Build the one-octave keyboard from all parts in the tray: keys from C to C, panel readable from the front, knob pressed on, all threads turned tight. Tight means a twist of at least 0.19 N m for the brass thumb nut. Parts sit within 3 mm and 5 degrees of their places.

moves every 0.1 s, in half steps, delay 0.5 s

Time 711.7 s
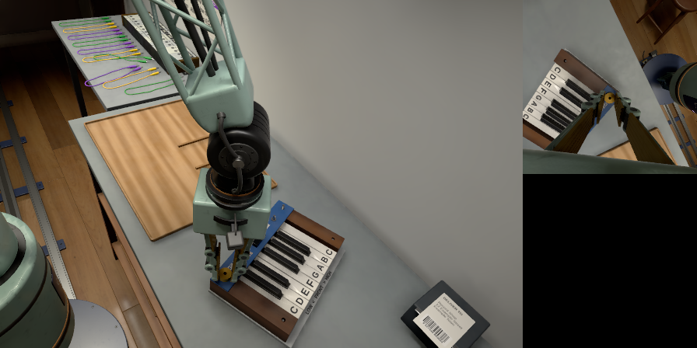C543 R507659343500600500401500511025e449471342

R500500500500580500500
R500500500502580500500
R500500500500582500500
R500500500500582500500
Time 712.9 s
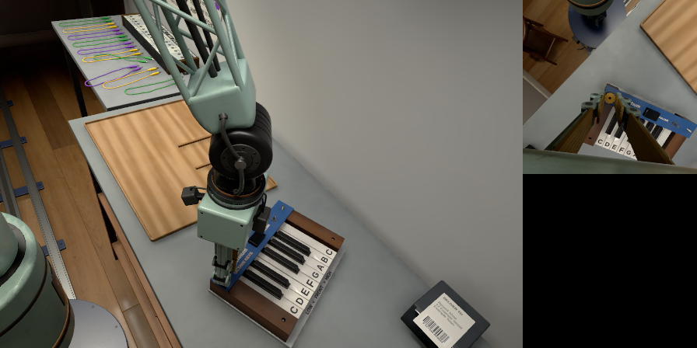C543 R507659343500600500536500593025e450471342

R500498500500582500500
R500498500500582500500
R500498500500582500500
R500498500500580500500
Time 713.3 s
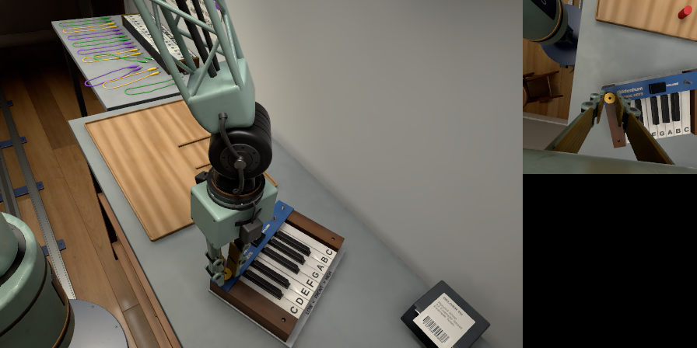C543 R507659343500600500582500557025e450471342

R500498500500580500500
R500498500500582500500
R500498500500582500500
R500498500500582500500
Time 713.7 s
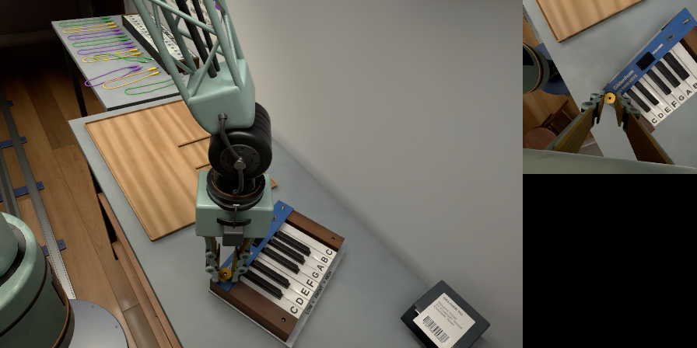C543 R507659343500600500600500499025e450471342

R500498500500582500500
R500498500500582500500
R500498500500560500500
R500498500500528500500
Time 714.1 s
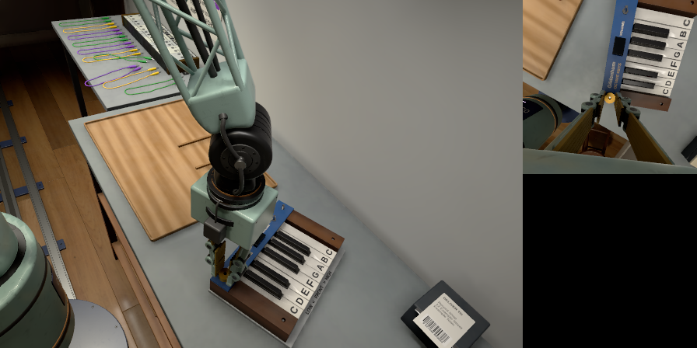C543 R507659343500600500582500442025e450471342

hold
hold
R500498500500466500510
R500498500500434500507
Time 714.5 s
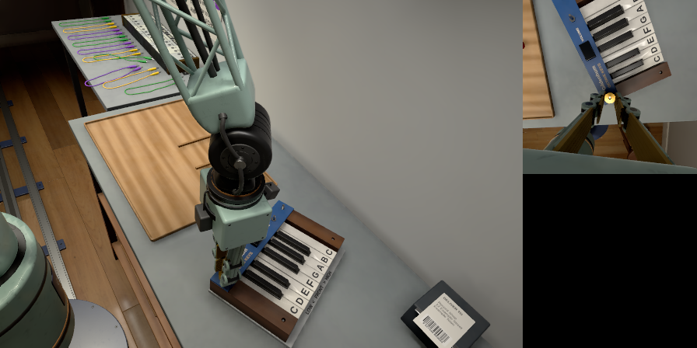C543 R507659343500600500534500406025e450471342

R500498500500418500500
R500500500500418500500
R500502500500418500500
R500502502500418500500
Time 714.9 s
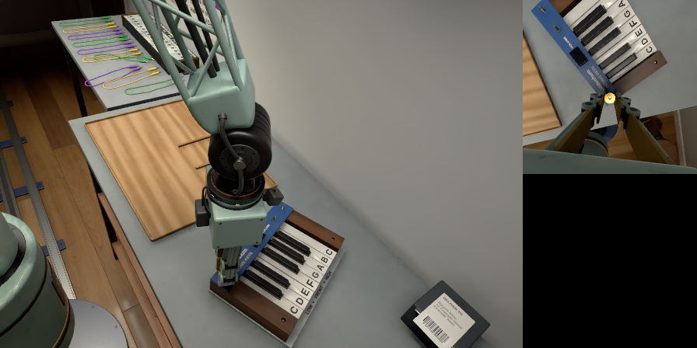C543 R507659343500600500522500402025e450471342

R500500500500418500500
R500500500500418500500
R500500500500418500500
R500502500500418500500
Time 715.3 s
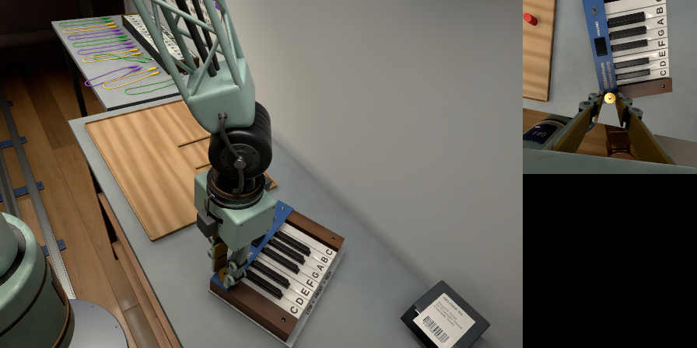C543 R507659343500600500569500428032e450471342

R500500500500418500500
R500500500500418500500
R500500500500418500500
R500500500500418500500
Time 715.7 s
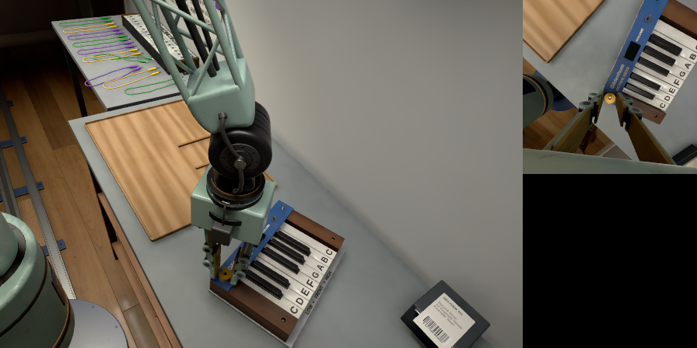C543 R507659343500600500598500481032e450471342

R500500500500418500500
R500500500500418500500
R500502500500418500500
R500502500500418500500
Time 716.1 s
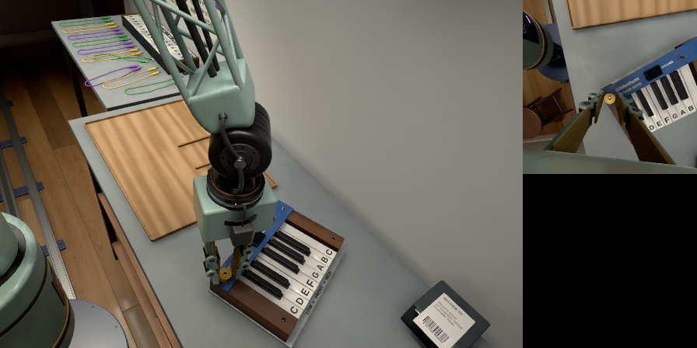C543 R507659343500600500591500540032e450471342

R500500500500420500500
R500500500500420500500
R500500500500418500500
R500500500500418500500
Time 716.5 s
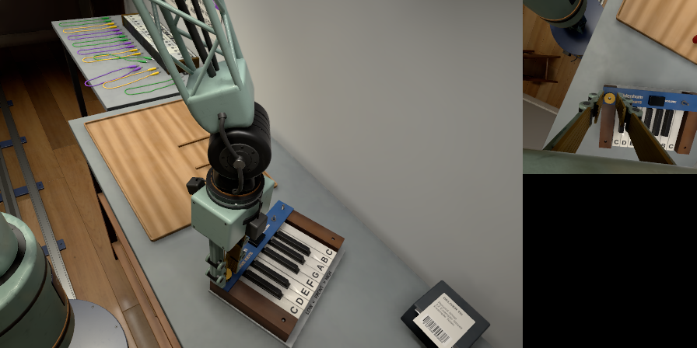C543 R507659343500600500552500586032e450471342

R500500500500418500500
R500500500500418500500
R500500500500418500500
R500500500500418500500
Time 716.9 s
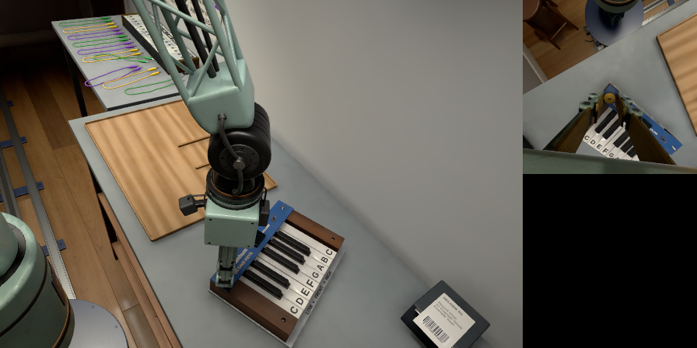C543 R507659343500600500494500600032e450471342

R500500498500418500500
R500502500500418500500
R500500500500418500500
R500500500500418500500
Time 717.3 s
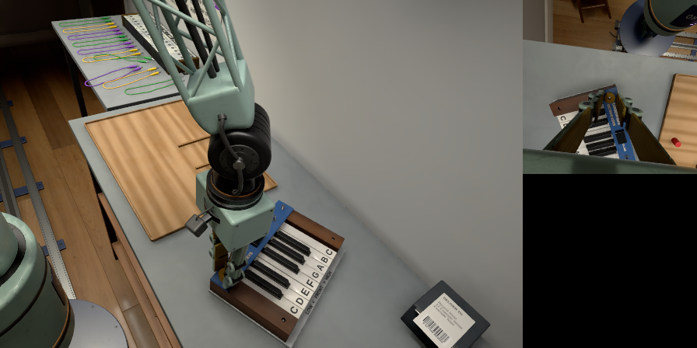C543 R507659343500600500438500578032e450471342

R500500500500418500500
R500502500500420500500
R500500500500418500500
R500500500500418500500
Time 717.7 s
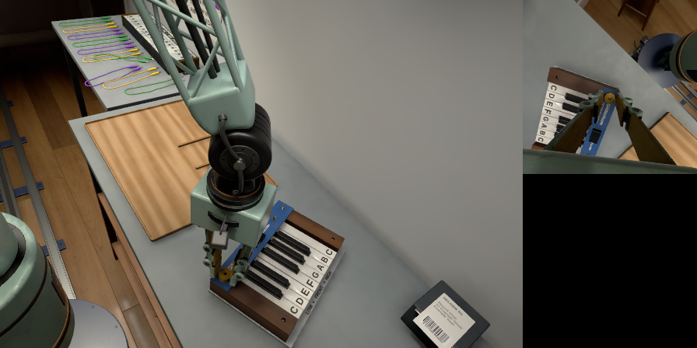C543 R507659343500600500404500528032e450472342

R500500500500418498500
R500502500500418500500
R498500500500418500500
R502500500500420500488
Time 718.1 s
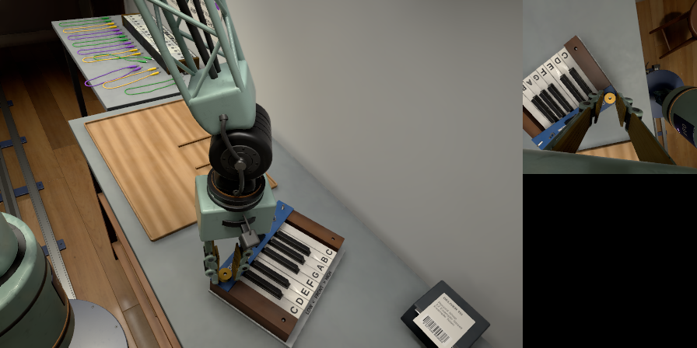C543 R507660343500600500405500468032e450472342

R500500500500462500500
R500500500500526500500
R500500500500570500500
R500500500500582500500
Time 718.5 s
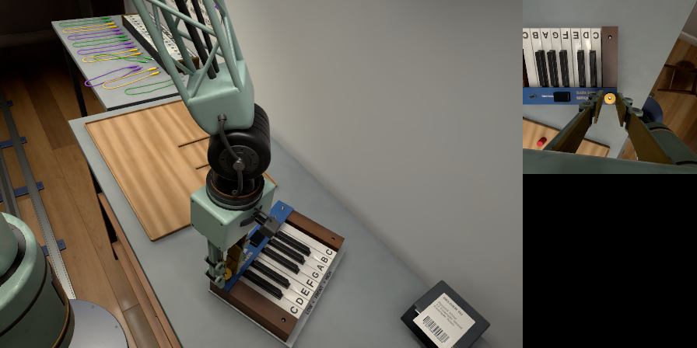C543 R507659343500600500441500419032e450472342

R500500500500584500500
R500500500500584500490
R500500500500582500500
R500500500500582500500
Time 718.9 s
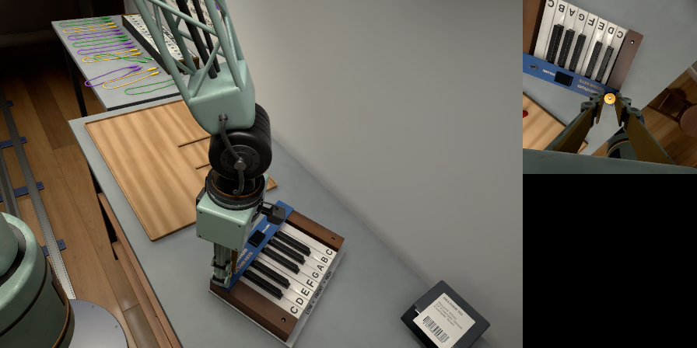C543 R507659343500600500462500407026e450472342

R500500500500582500500
R500500500500582500500
R500500500500582500500
R500500500500582500500
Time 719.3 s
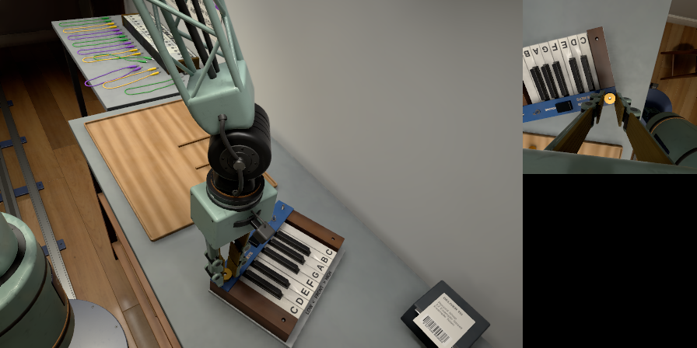C543 R507659343500600500416500446026e450472342

R500500500500582500500
R500500500500582500500
R500500500500582500500
R500500500500582500500
